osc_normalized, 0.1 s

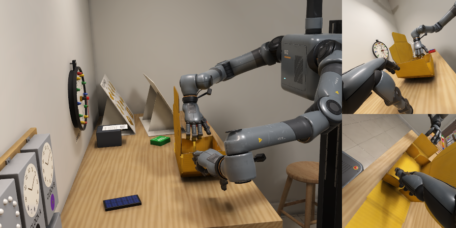R 529 -63 870, 1 -29 -96, 7 95 -29, 0, tips 66 95 79, 27 80 105, 6 85 111, -16 79 106. L 564 380 878, -3 -63 -78, -49 69 -53, 96, tips 17 12 122, 29 -105 124, 6 -105 124, -13 -40 66. Base. Camera 812 1451 1331, -12 -97 -23, -99 13 -5

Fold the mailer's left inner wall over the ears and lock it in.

[0.000, 0.000, 0.000, 0.000, 0.000, 0.000, 1.00, 0.000, 0.000, 0.000, 0.000, 0.000, 0.000, 0.000, 0.000, 0.000, 0.000, 0.000, 0.000, -0.002, -0.094, -0.011, 0.017, -0.014, -0.014, -0.58, 0.000, -0.032, 0.000, -0.001, 0.025, 0.000, 0.000, 0.022, 0.000, 0.000, 0.000, 0.000, 0.000, 0.000, 0.000]
